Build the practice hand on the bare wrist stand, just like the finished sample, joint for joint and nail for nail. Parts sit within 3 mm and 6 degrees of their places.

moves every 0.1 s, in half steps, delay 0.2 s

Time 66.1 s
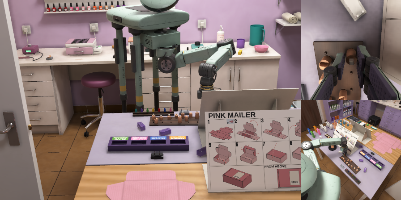C523 R563699667500600500493500400020e601631748

hold
hold
hold
hold
hold
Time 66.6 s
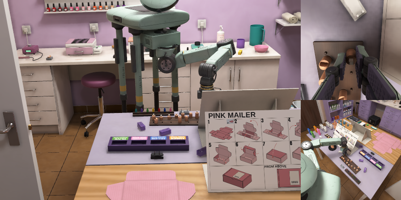C523 R563699667500600500493500400016e601631748

R500486500
R502468499
R514448502
R528432503
R545422503502498501500
R557418505
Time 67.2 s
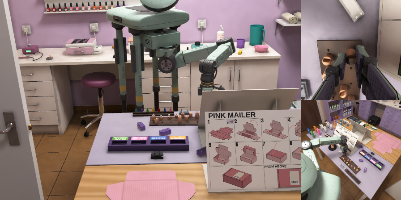C523 R564692667500600500494500400016e601628750

R564420507
R571422506500498500500
R577428506
R583438507e497490510
R589444507
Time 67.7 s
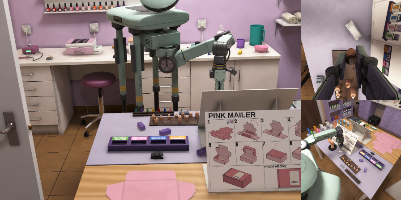C523 R580670668500600500495500400016e599620756

R591450507501498498500
R591454507
R595456508
R595460508501498498500
R595462507
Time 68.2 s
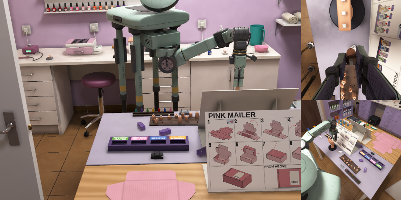C523 R605654670499600500496500400016e598618757

R583470505
R569480506
R545498503
R525514500
R511520499
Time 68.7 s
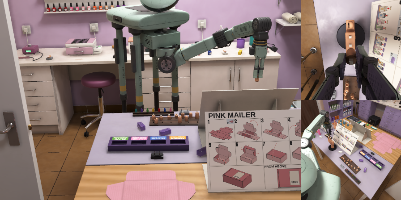C523 R628645672499600500497500400016e596616750

R502516499
R500510500
hold
hold
hold
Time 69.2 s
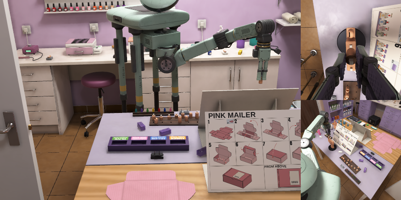C523 R631649672500600501497501400016e597618750

R498508499
R498518499500498500500
R499524502
R499526502
R500524500
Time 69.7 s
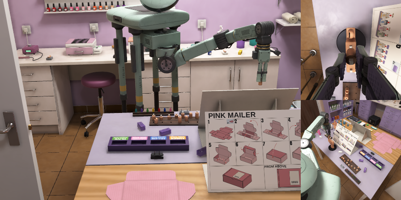C523 R631651672500600501498501400016e597619751

R502522501
R500518500
R500514500
R500512500
R500512500
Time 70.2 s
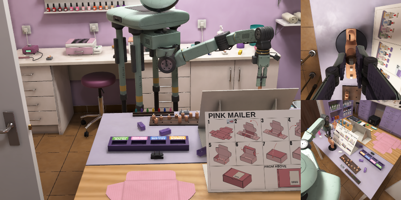C523 R631657672500600501498501400016e599621753

R500510500
R500510500
R500508500
hold
hold
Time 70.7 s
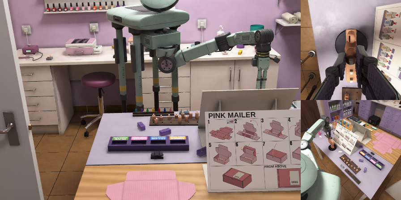C523 R631660673500600500498500400016e600623754

R500500500
hold
hold
R500500500500500500511
hold
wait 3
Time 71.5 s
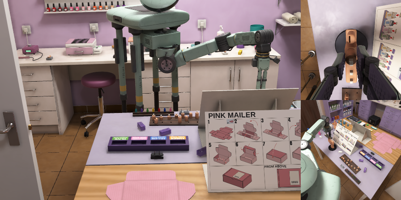C523 R631661673500600500498500400022e600623754

hold
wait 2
R500486500
R498472499
R494462500
R485462500
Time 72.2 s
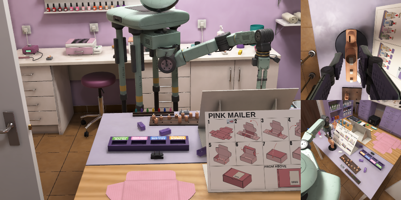C523 R631659673500600500498500400027e600622754

R466476503500502500500
R443496506500506500500
R424512507500508500500
R409520509500508500500
R400522511499508502500
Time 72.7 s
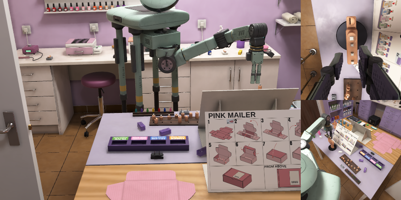C523 R621653673500600500495500400027e598618756

R400524511499508502500e506508524
R399526508499508502500
R400526509501508502500
R400526509501508502500
R398526510499510502500
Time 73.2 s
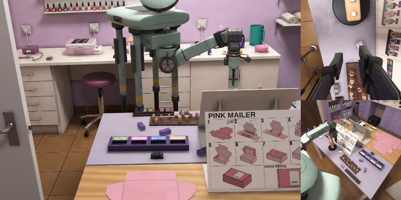C523 R594660676501600500487500401027e599619764

R402524509499508502500
R400526509501508502500
R399526508501508502500e502506478
R399528508499508502500e510530463
R400530509499510502500e507530456
